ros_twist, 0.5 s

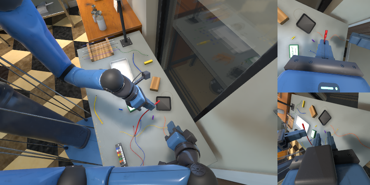R 561 85 191, -20 68 -70, 84 -25 -49, 24. L 457 159 181, 59 4 -81, 51 -79 34, 4. Base. Camera 482 -53 717, -15 44 -89, 97 22 -6

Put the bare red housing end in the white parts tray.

right_twist: {linear: {x: 0.004, y: -0.002, z: -0.002}, angular: {x: -0.05, y: -0.03, z: -0.01}}
right_gripper: {position: 0.024}
left_twist: {linear: {x: -0.075, y: 0.221, z: -0.045}, angular: {x: -0.22, y: 0.31, z: 0.59}}
left_gripper: {position: 0.000}
cmd_vel: {linear: {x: 0.000, y: 0.000}, angular: {z: 0.000}}
